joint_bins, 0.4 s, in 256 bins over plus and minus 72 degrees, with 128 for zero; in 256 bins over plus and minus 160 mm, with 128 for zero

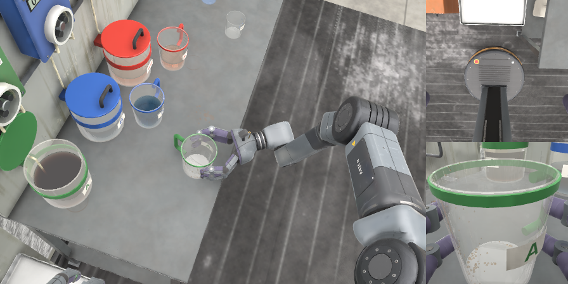R joints 29 74 -110 66 58 78 104, 458 -569 72, 82 55 -14, 56 -83 0, 93, tips 22 -57 176, 22 56 176, -22 53 176, -22 -54 176. L joints 96 30 -83 94 -84 100 -25, 535 -12 460, 0 0 -100, 0 -100 0, 151, tips 22 88 176, 22 -88 176, -22 -88 176, -22 88 176. Torso joints 851. Camera 368 -57 1173, 6 -46 -88, -95 -31 10

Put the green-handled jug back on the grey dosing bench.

128 128 128 128 128 128 128 159 128 102 131 128 165 134 128 164 135 128 92 135 128 128 128 128 128 128 128 255 128 128 128 128 128 128 128 128 128 128 128 128 128
